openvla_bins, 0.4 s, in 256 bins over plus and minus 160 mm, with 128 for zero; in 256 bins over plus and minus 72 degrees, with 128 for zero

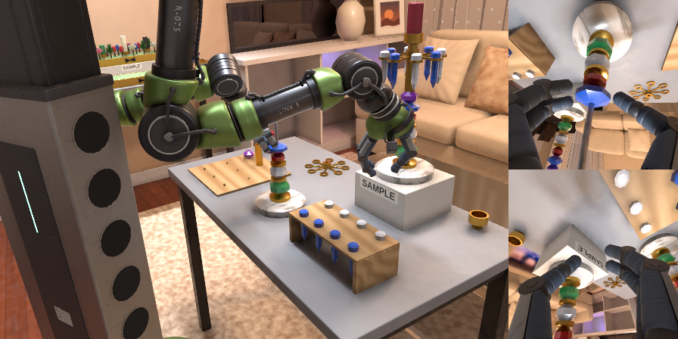R 276 -6 895, 10 73 67, -99 2 13, 31, tips 0 -24 146, 12 24 147, -12 24 147. L 42 -59 1093, 53 79 30, -11 -29 95, 47, tips 0 33 131, 12 -32 132, -12 -31 132. Base. Camera 538, -7 -92 -39

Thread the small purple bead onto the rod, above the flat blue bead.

127 128 128 128 128 128 64 128 128 128 128 128 128 128 128 128 88 99 160 129 128 128 88 128 128 128 128 128 127 128 128 128 128 128 128
